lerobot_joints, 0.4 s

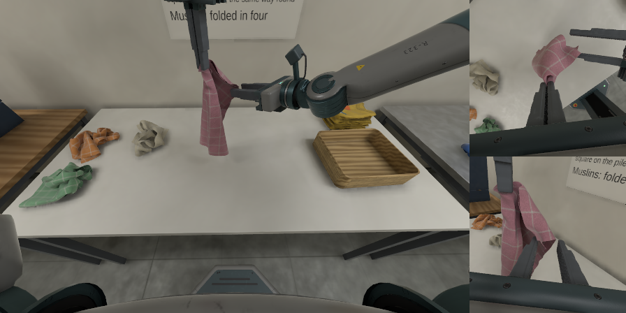R joints 131 35 -134 133 -4 -36 -55, 623 -18 331, 68 67 -29, 70 -71 0, 37. L joints 125 21 -97 82 121 -100 32, 596 83 417, 0 0 -100, -50 -86 0, 2. Torso joints 653. Base. Head 0 49. Camera 134 -1 575, 66 0 -75, 0 -100 0
{"right_j1.pos": 130.8, "right_j2.pos": 34.6, "right_j3.pos": -134.4, "right_j4.pos": 132.6, "right_j5.pos": -3.9, "right_j6.pos": -36.3, "right_j7.pos": -55.3, "right_grip.pos": 29, "left_j1.pos": 124.9, "left_j2.pos": 20.6, "left_j3.pos": -96.9, "left_j4.pos": 81.7, "left_j5.pos": 121.2, "left_j6.pos": -100.1, "left_j7.pos": 31.7, "left_grip.pos": 2, "t1.pos": 653.2, "forward.pos": 0.0, "left.pos": 0.0, "turn_left.pos": 0.0, "pan.pos": 0.0, "tilt.pos": 48.7}

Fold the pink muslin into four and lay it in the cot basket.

{"right_j1.pos": 140.7, "right_j2.pos": 25.9, "right_j3.pos": -135.6, "right_j4.pos": 131.7, "right_j5.pos": 22.0, "right_j6.pos": -34.5, "right_j7.pos": -61.0, "right_grip.pos": 21, "left_j1.pos": 124.9, "left_j2.pos": 20.6, "left_j3.pos": -96.9, "left_j4.pos": 81.7, "left_j5.pos": 121.2, "left_j6.pos": -100.1, "left_j7.pos": 31.6, "left_grip.pos": 0, "t1.pos": 652.7, "forward.pos": 0.0, "left.pos": -0.2, "turn_left.pos": 0.0, "pan.pos": 0.0, "tilt.pos": 48.6}
